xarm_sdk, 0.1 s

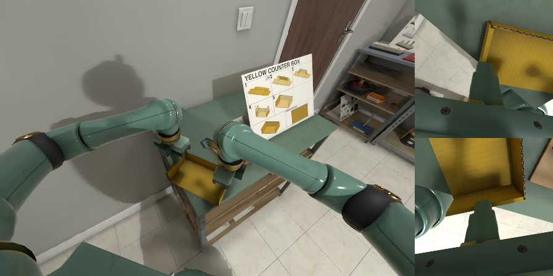R 399 31 66, 0 -1 -100, 98 -20 0, 0. L 437 222 66, 0 -1 -100, -21 -98 1, 0. Base. Head 16 47. Camera 147 22 539, 66 19 -73, 28 -96 0
right.set_servo_cartesian([398.6, 31.4, 66.0, 179.8, 0.3, 78.4])
right.set_gripper_position(0)
left.set_servo_cartesian([437.3, 222.0, 65.6, 179.6, 0.0, -12.1])
left.set_gripper_position(0)
base.move(0.0, 0.0, 0.0)
head.move(16.0, 47.0)

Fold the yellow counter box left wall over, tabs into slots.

right.set_servo_cartesian([394.1, 23.9, 95.5, 179.8, 0.4, 78.4])
right.set_gripper_position(116)
left.set_servo_cartesian([440.2, 217.7, 88.0, 179.5, 0.0, -15.6])
base.move(0.0, -0.1, 0.0)
head.move(16.1, 47.0)
